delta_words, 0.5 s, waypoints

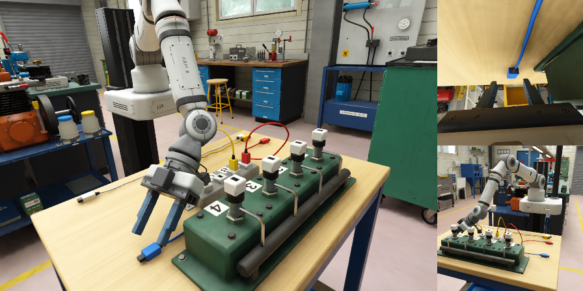R -139 318 371, -38 66 -64, 86 -1 -52, 51. Base. Camera 357, -2 38 93, 100 5 0

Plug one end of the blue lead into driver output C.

R left 2 down 24 near 5 tipnear 1 close 5 B500500500
